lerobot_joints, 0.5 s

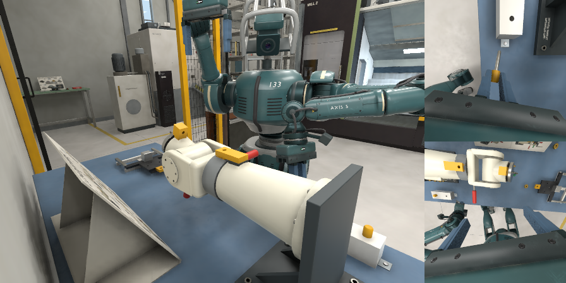R joints 156 2 -132 59 -19 105 -141, 414 -48 463, 0 0 -100, 0 -100 0, 110. L joints 101 52 -104 134 78 -90 141, 363 206 86, 20 17 -96, 85 -52 8, 16. Torso joints 283. Base. Camera 969 290 417, -81 -49 -32, -50 86 -4
{"right_j1.pos": 155.9, "right_j2.pos": 1.8, "right_j3.pos": -132.5, "right_j4.pos": 58.6, "right_j5.pos": -19.3, "right_j6.pos": 104.9, "right_j7.pos": -140.6, "right_grip.pos": 100, "left_j1.pos": 100.6, "left_j2.pos": 51.6, "left_j3.pos": -104.1, "left_j4.pos": 133.5, "left_j5.pos": 77.9, "left_j6.pos": -89.7, "left_j7.pos": 141.0, "left_grip.pos": 15, "t1.pos": 283.0, "forward.pos": 0.0, "left.pos": 0.0, "turn_left.pos": 0.0}

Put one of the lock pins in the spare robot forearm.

{"right_j1.pos": 155.9, "right_j2.pos": 1.6, "right_j3.pos": -132.5, "right_j4.pos": 58.2, "right_j5.pos": -19.3, "right_j6.pos": 105.1, "right_j7.pos": -140.7, "right_grip.pos": 100, "left_j1.pos": 106.3, "left_j2.pos": 59.1, "left_j3.pos": -94.1, "left_j4.pos": 120.3, "left_j5.pos": 103.6, "left_j6.pos": -85.2, "left_j7.pos": 126.7, "left_grip.pos": 0, "t1.pos": 282.1, "forward.pos": -0.1, "left.pos": 0.1, "turn_left.pos": 0.0}
